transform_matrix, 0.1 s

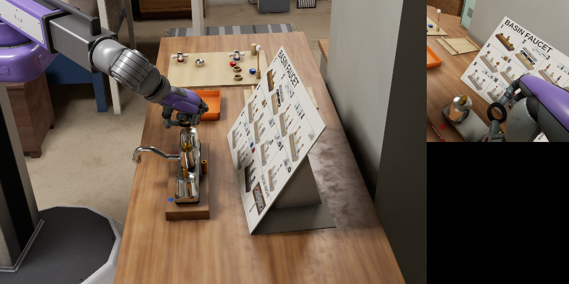R 614 -337 150, -3 18 -98, 93 38 4, 12, tips 17 25 104, 17 70 105, 7 32 73, -8 29 66, -17 31 59. Camera 832 -1480 824, -11 84 -53, 99 11 -4
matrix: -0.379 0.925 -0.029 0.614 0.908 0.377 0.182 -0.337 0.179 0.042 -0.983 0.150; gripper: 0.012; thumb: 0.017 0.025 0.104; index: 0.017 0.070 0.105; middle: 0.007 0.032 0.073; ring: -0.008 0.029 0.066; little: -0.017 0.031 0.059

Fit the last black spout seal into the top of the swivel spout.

matrix: -0.290 0.957 -0.026 0.617 0.939 0.289 0.186 -0.368 0.186 0.030 -0.982 0.131; gripper: 0.000; thumb: 0.017 0.029 0.103; index: 0.018 0.066 0.104; middle: 0.007 0.032 0.074; ring: -0.008 0.029 0.065; little: -0.016 0.031 0.060
